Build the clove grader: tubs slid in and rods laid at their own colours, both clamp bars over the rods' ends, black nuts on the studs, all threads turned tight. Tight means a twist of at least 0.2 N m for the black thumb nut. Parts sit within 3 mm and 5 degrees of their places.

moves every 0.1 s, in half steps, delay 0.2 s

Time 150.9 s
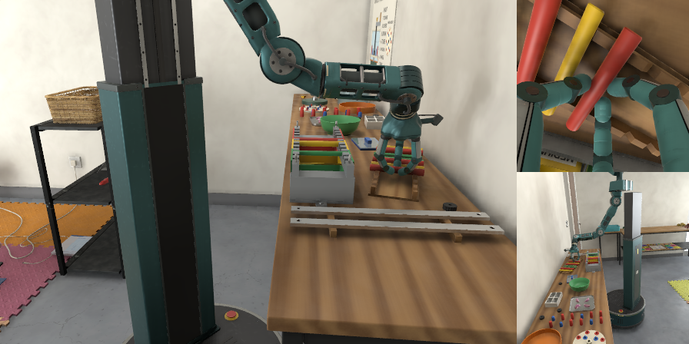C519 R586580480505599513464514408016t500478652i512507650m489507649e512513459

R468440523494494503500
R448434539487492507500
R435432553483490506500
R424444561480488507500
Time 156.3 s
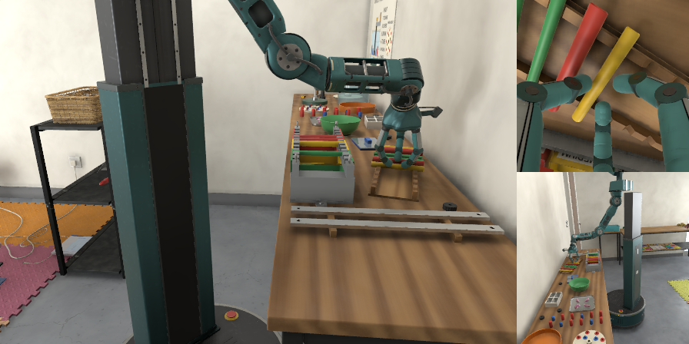C519 R589580489505599513464514408020t500480651i515509651m484509650e515510463

R500500500t500499501
hold
Rt500503500i498499500m503498500
Rt500505500i496498500m505497500
Rt500505500
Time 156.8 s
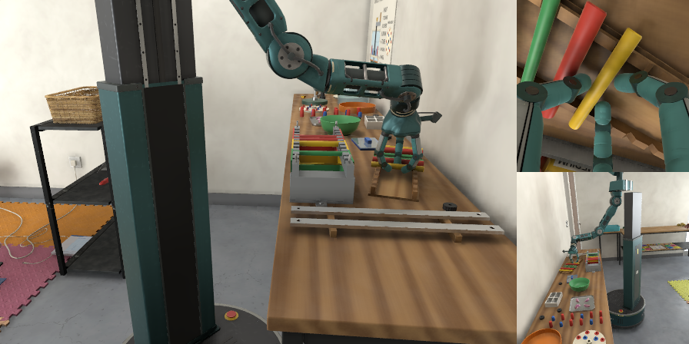C519 R589581489506599513464514408028t500478653i519511652m481511653e515510463

Rt500500499i496498500m504498500
Rt500502499i499500500m502499499
Rt500506497i495497497m507496496
Rt500511496i490494494m512493493
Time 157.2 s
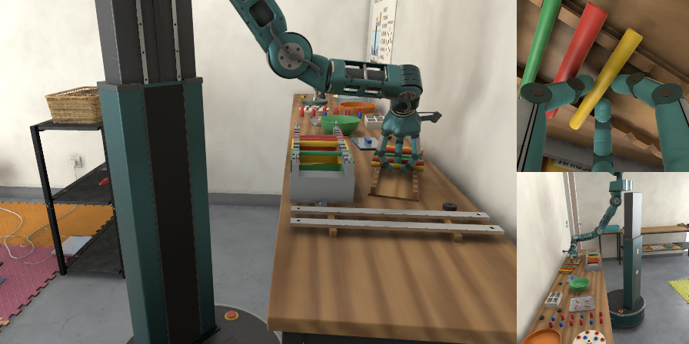C519 R589581489506599513464514408021t500479653i516509652m485509653e515510463

Rt500513495i488493493m514492492
R500496500
R497480501m510494494
R493460501500498500500
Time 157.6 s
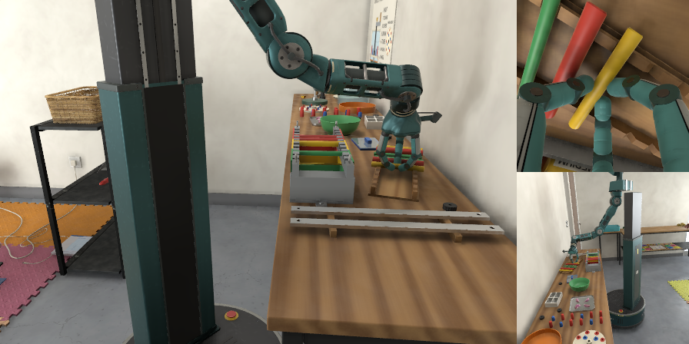C519 R589581489505599513464514408013t500480653i510506649m489506650e515510463

R465442501500494500500
R434432499500490500500
R408432501502486501500
R393438502501484503500
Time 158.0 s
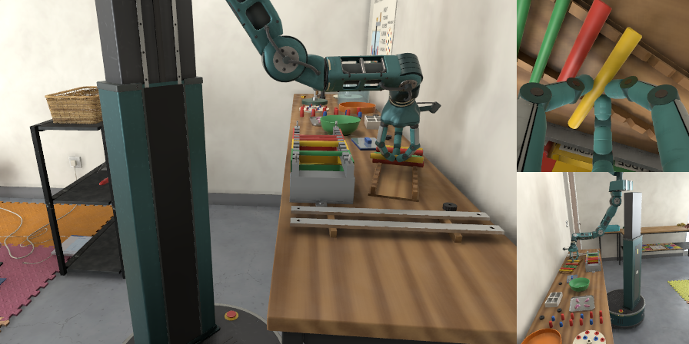C519 R584571489505599513467514407011t500480653i510506649m491505649e507515462

R382460502499484502500
R377484502499482502500
R380498501501482503500
R389502501501482503500
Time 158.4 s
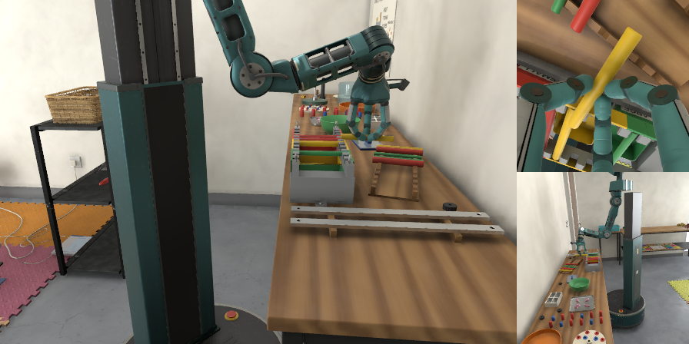C519 R557560489504599513479514403011t500480653i510506649m491505649e488522462

R414504502501486503500
R442506502499492502500
R472504500500496500500
hold
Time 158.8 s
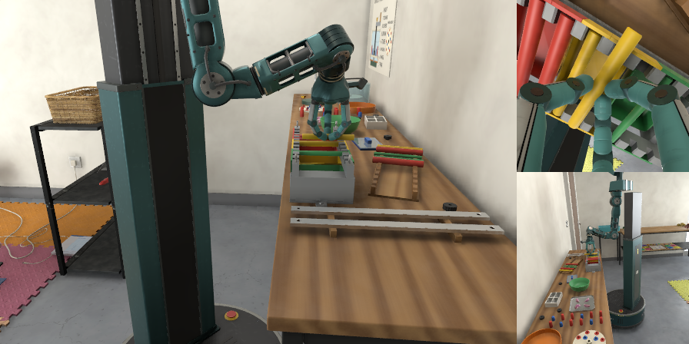C519 R540560489502599514488514402011t500480653i510506649m491505649e472524461

R500500500
hold
R500502500
R500512500
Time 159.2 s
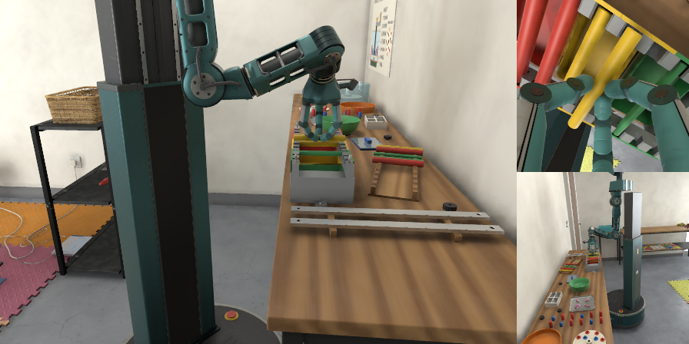C519 R538561489502599514489514402011t500480653i510506649m491505649e471524461

R501522498499498502500
R501526498
R501524498500500500500
R498516499
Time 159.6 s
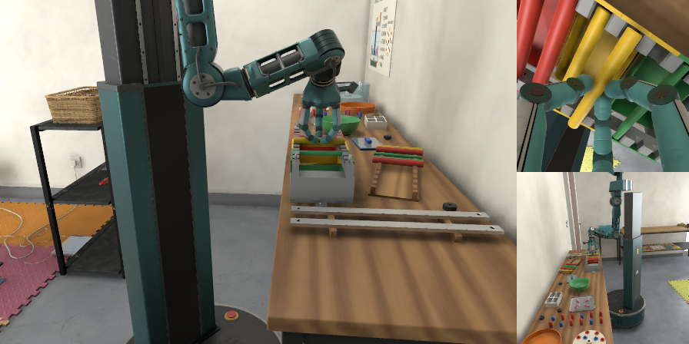C519 R538565489501599514490514401011t500480653i510506649m491505649e471524461

hold
hold
hold
R500498500t500513494i494497497m507496496
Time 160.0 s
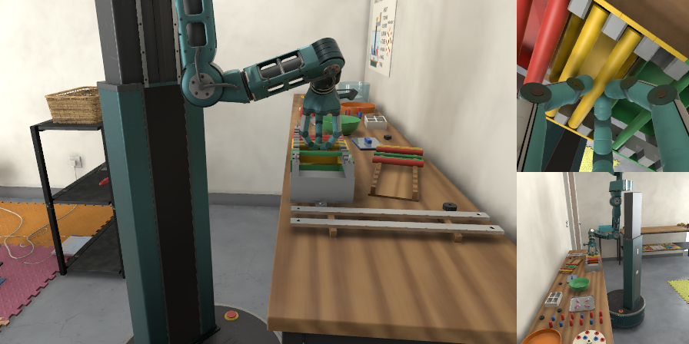C519 R537567489501599514490514402011t500480653i510506649m491505649e470524461

R502498501t500509496i498499499m503498498
R502498501t500502498i505503502m495503501
R499496502t500498499i510506503m490506503
R499496502t500497499i510506503m489506503
R502494501t500497500i508505503m491505503
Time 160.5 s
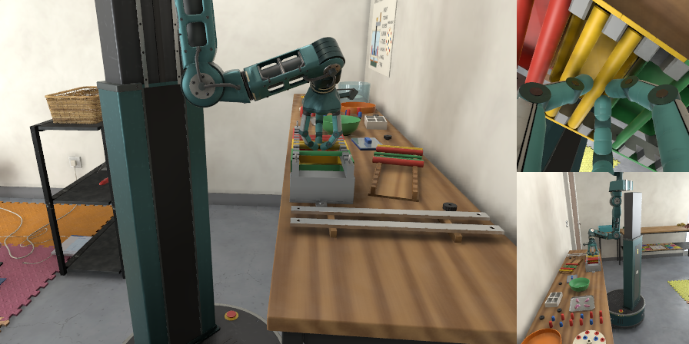C519 R538566489501599514490514402021t500479652i516509651m485509651e470524461

R506480501i503502501m496502501
R514466503500502500500m499500500
R549472507497508501500
R587486513495512502500t500501500
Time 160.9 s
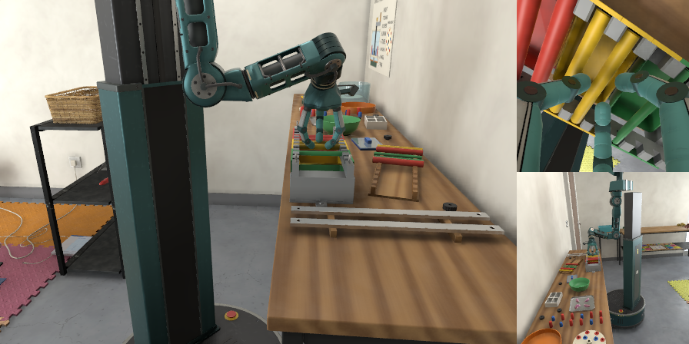C519 R540561490501599513488514402030t500476652i520512652m480512652e473524461

R610498516495514502500
R621506518495516502500
R623516519493518501500
R621522518494518499500
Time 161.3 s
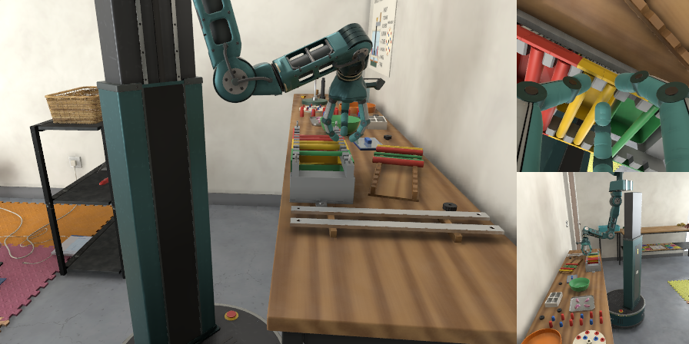C519 R561561493501600509479509403030t500477652i520512652m480512652e493521463

R612526517496516500500
R601524513496514500500
R577518509496512500500
R553512507497508498500
